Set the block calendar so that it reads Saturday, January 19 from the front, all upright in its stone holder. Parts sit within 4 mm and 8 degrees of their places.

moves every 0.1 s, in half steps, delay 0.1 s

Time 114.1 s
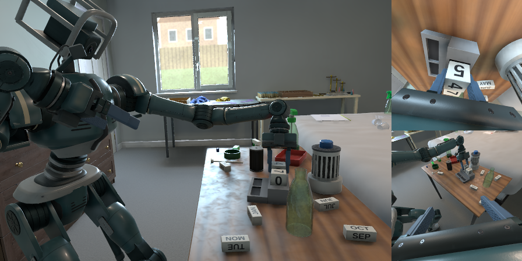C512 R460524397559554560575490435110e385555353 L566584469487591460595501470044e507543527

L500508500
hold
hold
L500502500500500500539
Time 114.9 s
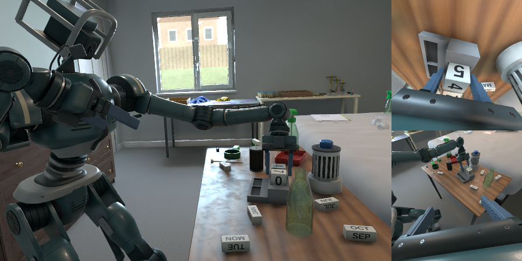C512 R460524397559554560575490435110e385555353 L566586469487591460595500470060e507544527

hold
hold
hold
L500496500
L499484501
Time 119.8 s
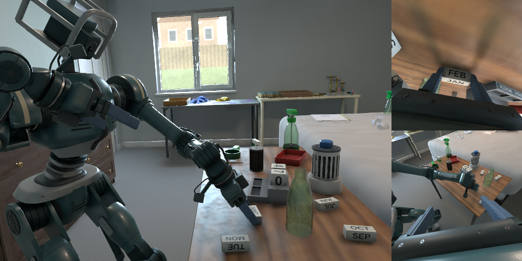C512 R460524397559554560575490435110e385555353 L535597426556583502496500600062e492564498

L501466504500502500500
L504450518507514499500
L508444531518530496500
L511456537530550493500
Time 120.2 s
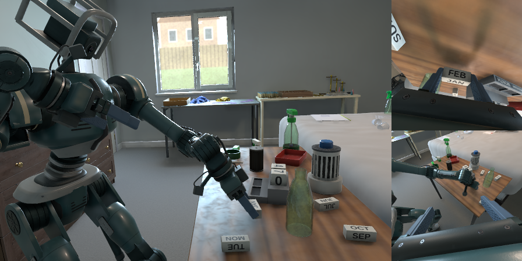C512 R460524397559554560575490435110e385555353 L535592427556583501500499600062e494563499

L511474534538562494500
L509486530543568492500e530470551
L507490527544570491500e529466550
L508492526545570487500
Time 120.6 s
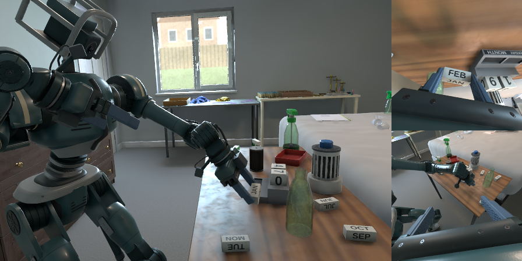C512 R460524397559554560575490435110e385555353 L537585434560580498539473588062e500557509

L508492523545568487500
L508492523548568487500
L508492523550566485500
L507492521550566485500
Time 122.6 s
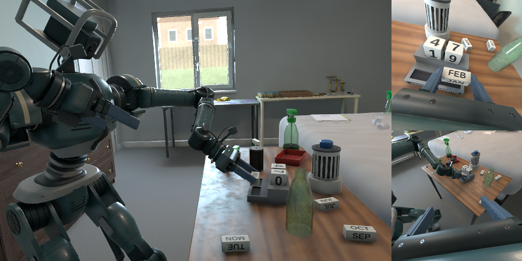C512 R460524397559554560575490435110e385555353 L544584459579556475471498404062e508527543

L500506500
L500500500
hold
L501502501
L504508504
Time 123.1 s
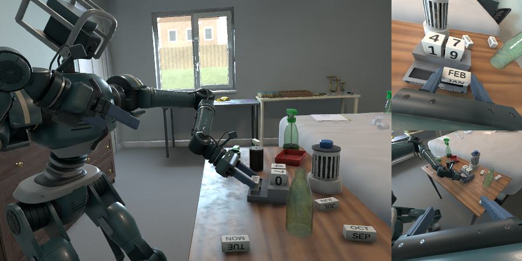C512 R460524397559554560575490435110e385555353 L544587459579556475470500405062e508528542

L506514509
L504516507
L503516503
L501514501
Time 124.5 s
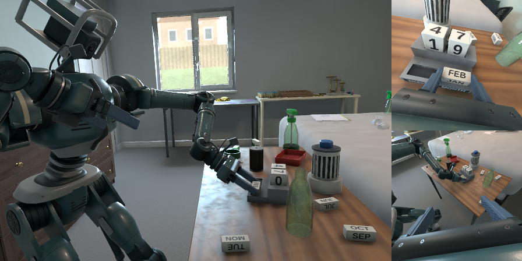C512 R460524397559554560575490435110e385555353 L545593460579557475470500405064e508530542

hold
hold
hold
L497492503
L489480508
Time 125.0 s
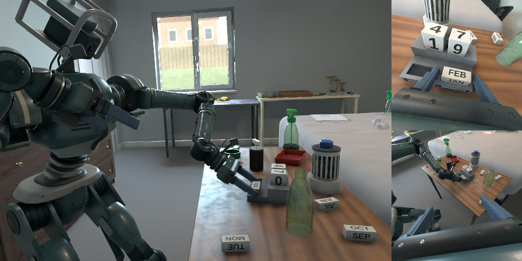C512 R460524397559554560575490435110e385555353 L545593460579557475470500405081e508531542

L477468525497498503500
L468460550490494507500
L469462572480486517500
L475474580467476526500
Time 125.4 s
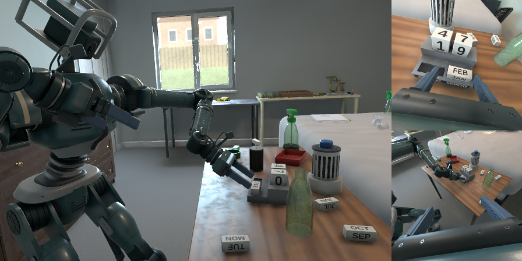C512 R460524396559554560575491435110e385555353 L541587466578558475472496404081e506528549

L480490577458468535500
L485496573454462539500
L486496566454460542500
L488498562455458543500
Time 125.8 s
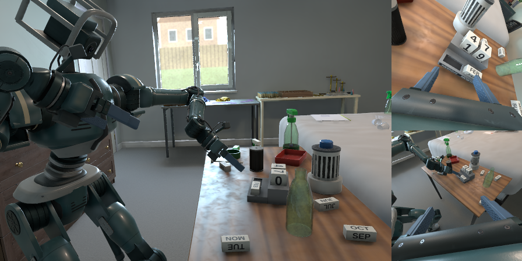C512 R460524397559554560575490435110e385555353 L536584482569567474497466406081e496525569

L489498561458456543500
L488498559460452545500
L486496558463450545500
L488496556465450545500
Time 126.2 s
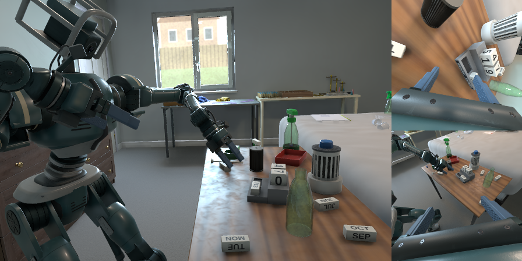C512 R460524397559554560575491435110e385555353 L533583494555579471540445426081e484523581

L488498556468450545500
L488498556471448545500
L486498558474448545500
L485496559475446546500
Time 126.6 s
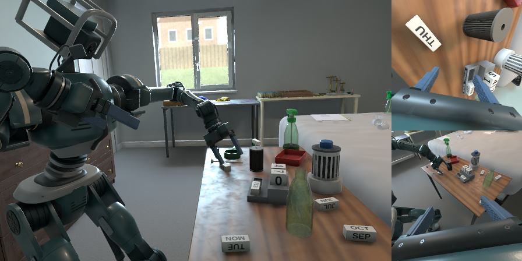C512 R460524397559554560575490435110e385555353 L531583505541586469574449457081e474520589

L485496562478444546500
L483498563481444546500e466500519
L485502562485448545500e470504515
L486508561488452539500e476504512
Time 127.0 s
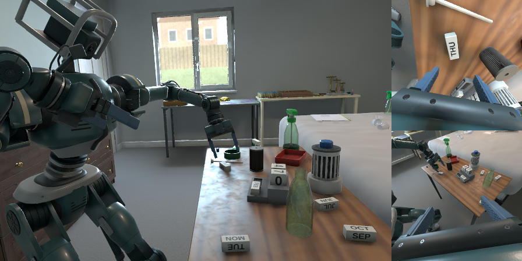C512 R460524397559554560575490435110e385555353 L528582519522592467597478504081e466519593

L491514548492464530500e486500508
L494522528495478518500e496498504
L497522511e503500500
L500514503e503500500
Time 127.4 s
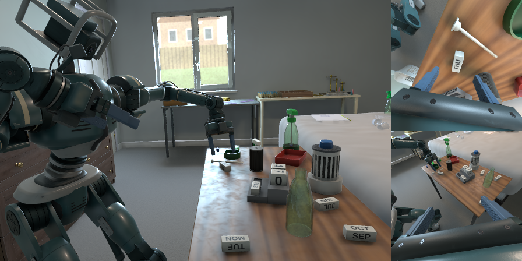C512 R460523397559554560575490435110e385555353 L526584529511593465595501531081e462520595

Le501500499
hold
hold
L500516494503500500464
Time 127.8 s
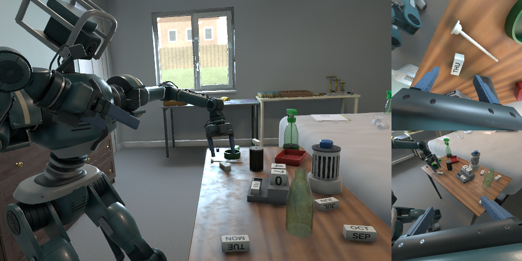C512 R460524397559554560575490435110e385555353 L526586529510593465595501531081e462520595

L500534492
L500546489
L503544489
L503536492
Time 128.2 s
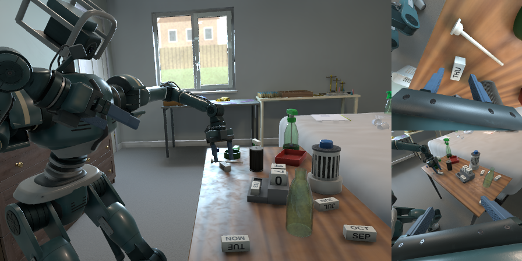C512 R460524397559554560575490435110e385555353 L526593527510594466595501531054e465520594

L503526494
hold
L500504500
L500500500
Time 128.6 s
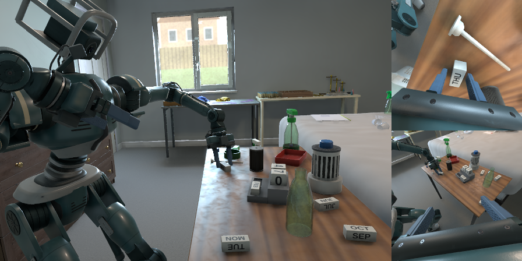C512 R460524397559554560575490435110e385555353 L526597526510594466595501531045e468520592

hold
L500500500501500499460
L500500500501500499460
L500500500500500500461
hold
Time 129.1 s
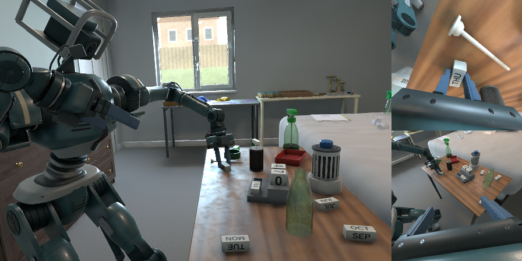C512 R460524397559554560575490435110e385555353 L526597526511594467595500531026e468520592

hold
hold
L500496500
L500484497
L503468492500498500500
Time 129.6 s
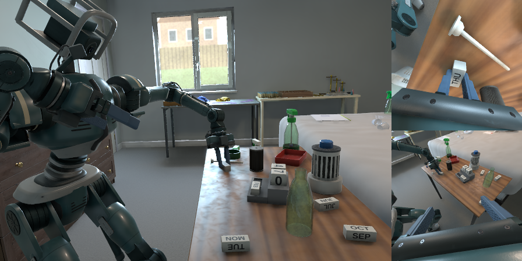C512 R460524397559554560575490435110e385555353 L526597526510594467595501531024e468520592

L513454473500486500500
L525448454500472500500
L532462441501454499500
L532480441500436497500
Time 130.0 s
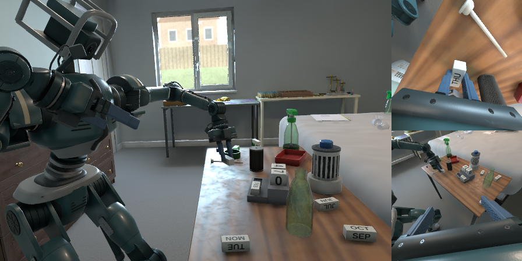C512 R460524397559554560575490435110e385555353 L530588520515594469590500544024e470520591

L531492445499426499500
L528492451497424500500e554500464
L526494455496422501500e557498458
L525496457493422501500e555498453
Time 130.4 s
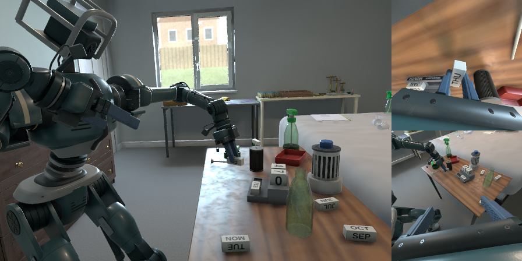C512 R460523397559554560575490435110e385555353 L536586509529594481556500583024e481521584

L523496458491422503500e553502449
L522496462491422503500e553500443
L519496462493420504500e552500439
L519496462494420503500e552500430
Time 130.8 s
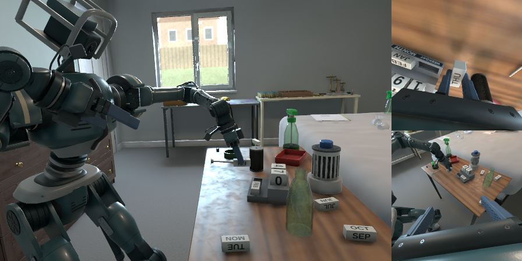C512 R460524397559554560575490435110e385555353 L541585500535594495504504600024e492521574

L518496461496422504500
L518496461496422504500
L516498459499422504500
L516498459501422504500
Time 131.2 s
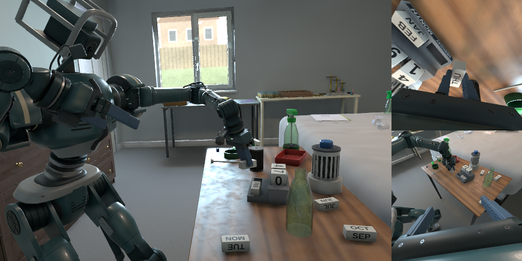C512 R460524397559554560575490435110e385555353 L545584492530595511449506586024e502521559

L515498458504424504500e534500403
L515500458506426503500
L515506461510436502500
L512514466510450502500
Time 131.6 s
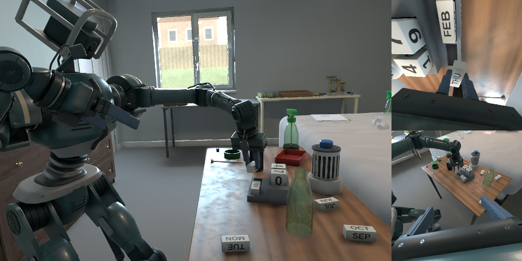C512 R460524397559554560575490435110e385555353 L548584484517594528412502547024e509522540

L507520476506470500500
L504522487501486499500
L504516496500496500500
hold
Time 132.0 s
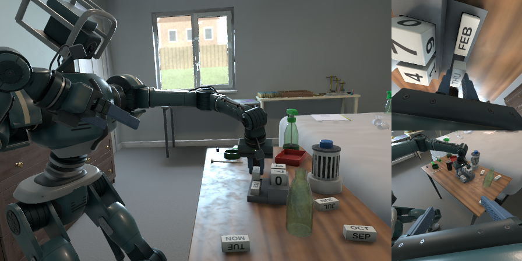C512 R460524397559554560575490435110e385555353 L549588479510593535404500529024e511525527

hold
hold
L500506497
L503514494497500500500
L503518494
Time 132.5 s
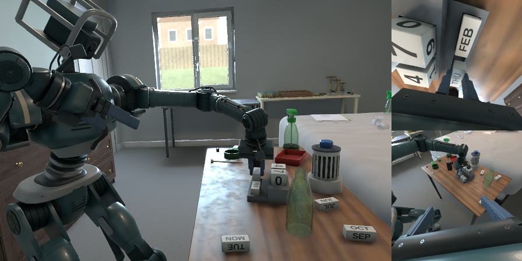C512 R460524397559554560575490435110e385555353 L550589479510593535404499529024e511526527

L503514497
L500512500
L500514500
L500512500
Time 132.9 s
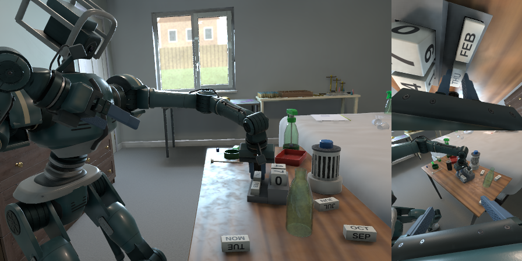C512 R460524397559554560575490435110e385555353 L550592478510594534404500529024e511527526

L499508499
L499504499
hold
hold
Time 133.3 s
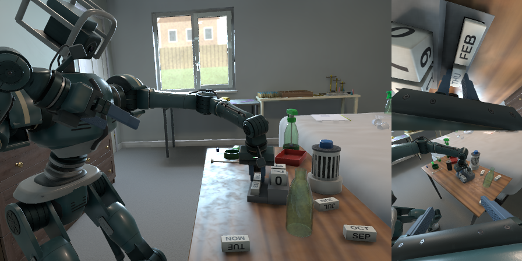C512 R460524397559554560575490435110e385555353 L550594478510594534404500529024e511528526

L500500500500500500519
hold
hold
L500500500
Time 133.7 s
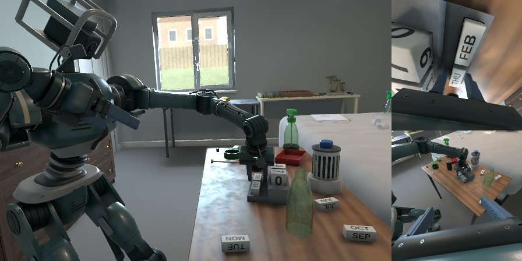C512 R460524397559554560575490435110e385555353 L550594478510594534404500529043e511528526

L499492499
L499478496
L494458491497502497500e503472506
L489440489494502491500e501468518
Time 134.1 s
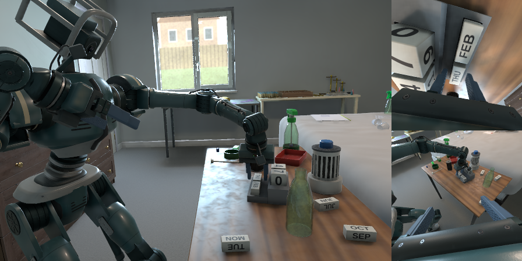C512 R460524397559554560575490435110e385555353 L550591478510594534404500530043e511527526

L486436488488504484500e499472537
L486452491481504477500e495482555
L480462494476504481500e493482559
L470452495476504493500e492480555
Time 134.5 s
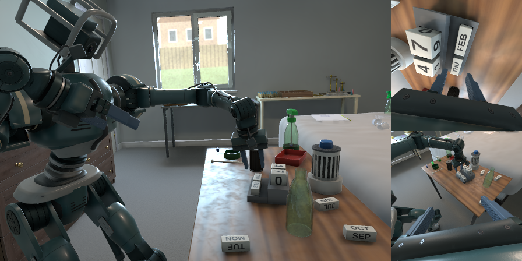C512 R460524397559554560575491435110e385555353 L547580476523594523406515532043e510522533

L469450497483502503500e492486538
L479458498e497488514
L489476497499500504500
L496488499
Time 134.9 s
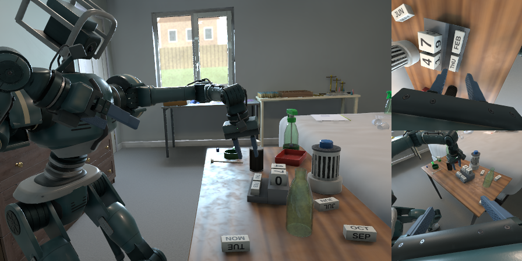C512 R460524397559554560575491435110e385555353 L541570475524596513407519531043e509519541

hold
hold
hold
hold
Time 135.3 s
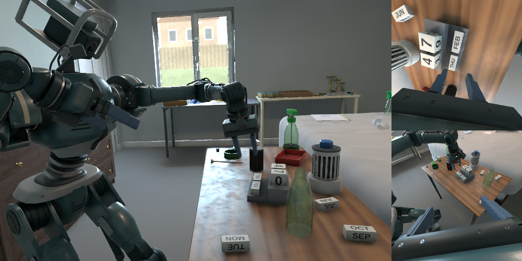C512 R460524397559554560575490435110e385555353 L541570475523597513407518531043e509518541

hold
hold
hold
hold
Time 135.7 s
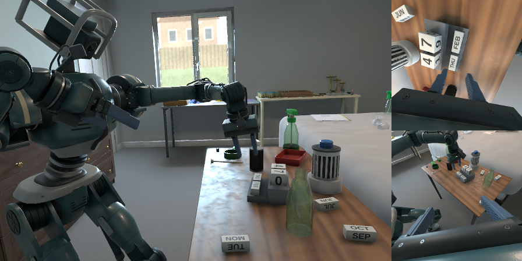C512 R460524397559554560575490435110e385555353 L541570475523597513407518531043e509518540

done
